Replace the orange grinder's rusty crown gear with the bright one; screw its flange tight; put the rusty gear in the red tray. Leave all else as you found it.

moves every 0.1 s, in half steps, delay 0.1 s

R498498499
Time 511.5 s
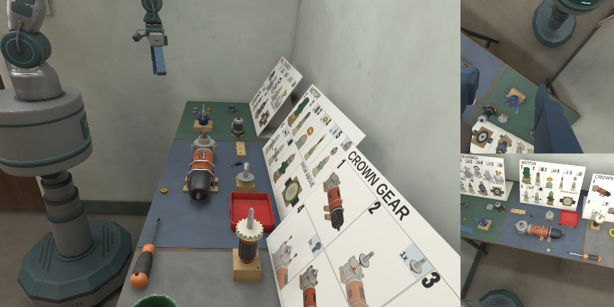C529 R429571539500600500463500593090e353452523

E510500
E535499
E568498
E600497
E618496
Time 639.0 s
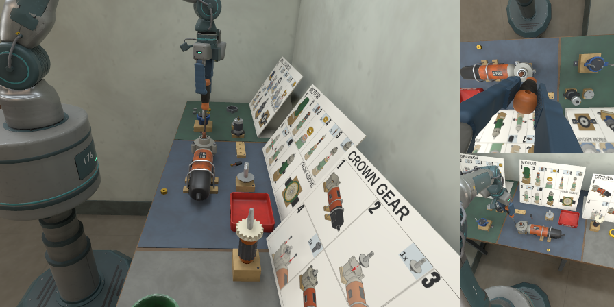C529 R481571485500600497509503600031e401459467

R481508490500378504500
R484508486500378504500
R484508484499378504500
R488508481498378503500
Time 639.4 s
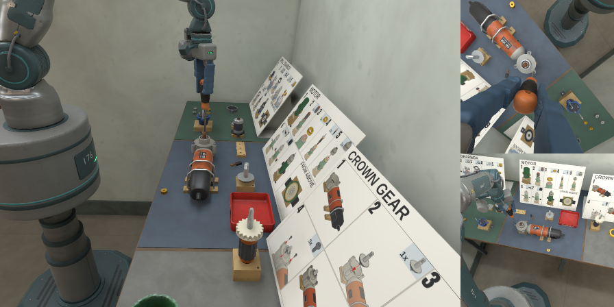C529 R478571483502600497438503579031e399458466

R491508480497378503500
R497508481497378502500
R501508480496378501500
R505508481498378498500
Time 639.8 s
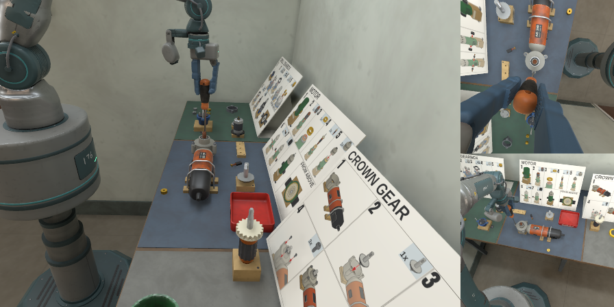C529 R478571479503600499400503504031e397457464

R507508484498378498500
R512508489499378498500
R514508492497378496500
R515508495500378497500
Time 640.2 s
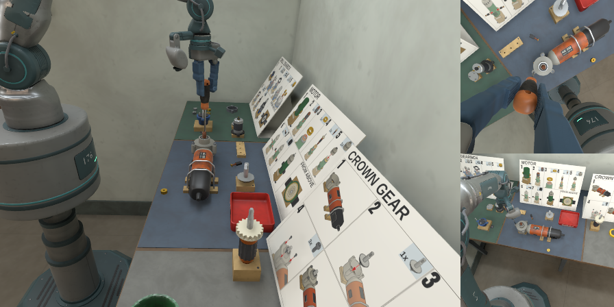C529 R480571476502600501441502419031e399458463

R516506498500386497500
R509498500501426497500
R502488502501470496500
R498486502
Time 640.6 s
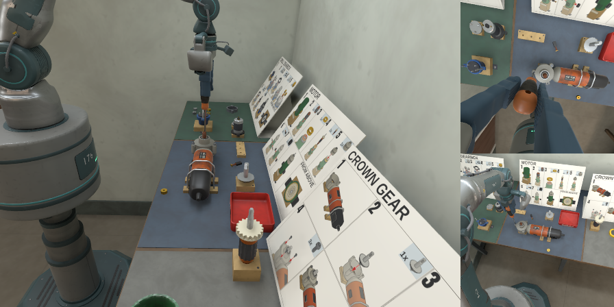C529 R482571476501600502491502400031e401459462

R498488500500506496500
R490496499500548500500
R484498500500592500500
R480496502500616500500
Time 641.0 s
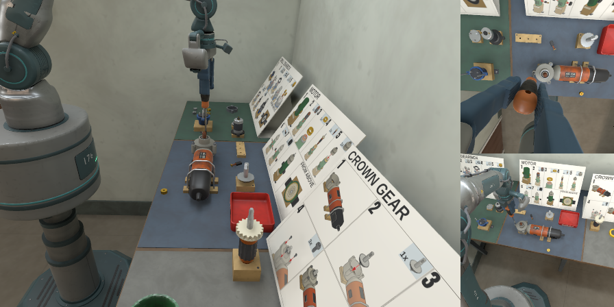C529 R481570476503600502460503408031e398457462

R481496506501620502500
R484496509501620502500
R487498512501620501500
R489498515502620501500
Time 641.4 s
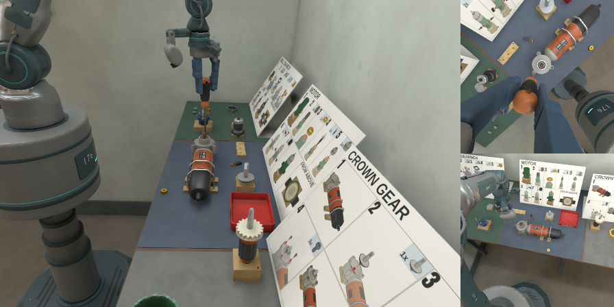C529 R478570478503600500404503471031e396456463

R491498516502620501500
R497498516502620500500
R500498516502620498500
R503498514501622497500
